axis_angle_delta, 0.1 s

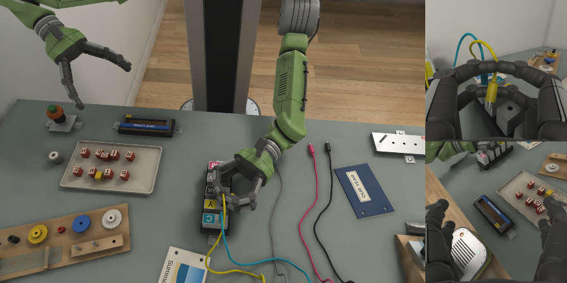R 362 -333 151, 54 62 -57, 65 -74 -18, 126, tips 18 -74 147, 18 74 147, -18 74 147, -18 -74 147. L 653 -70 83, 70 -72 3, -71 -70 -2, 0, tips 19 6 131, 18 -5 131, -18 -10 128, -18 0 128. Base. Camera 859 -98 625, -55 3 -84, 7 100 -1

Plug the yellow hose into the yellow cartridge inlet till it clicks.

right position: 0.0 0.0 0.0; rotation: -0.73 -0.66 -0.17 0.1
left position: -1.5 1.6 1.1; rotation: -0.25 0.45 -0.86 4.1; thumb: 0.0 -2.2 -1.9; index: 0.0 3.2 -3.0; middle: 0.0 2.5 -1.9; ring: 0.0 -2.4 -2.3
base: 0.0 0.0 0.0
